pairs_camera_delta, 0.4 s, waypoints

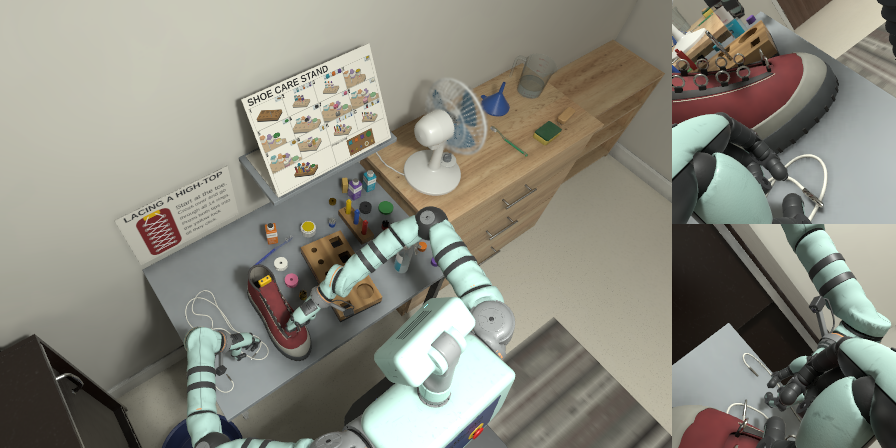R -113 296 1455, -32 61 73, -78 28 -57, 5, tips 15 26 90, 15 52 91, 5 36 62. L -255 379 1495, 9 65 75, -77 53 -37, 6, tips 14 -26 90, 15 -53 91, 5 -36 62. Base. Camera 1505, 3 -55 -83

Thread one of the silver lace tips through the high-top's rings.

R: position x=-2 y=-2 z=+1 rotation rx=+0.2 ry=+0.0 rz=+0.3 grip=+1 thumb thumb_x=+0 thumb_y=+0 thumb_z=+0 index index_x=+0 index_y=+1 index_z=+0 middle middle_x=+0 middle_y=+1 middle_z=+0 | L: position x=+7 y=-4 z=+8 rotation rx=-0.4 ry=+9.5 rz=+14.5 grip=+1 thumb thumb_x=+0 thumb_y=+0 thumb_z=+0 index index_x=+0 index_y=+0 index_z=+0 middle middle_x=+0 middle_y=+0 middle_z=+1
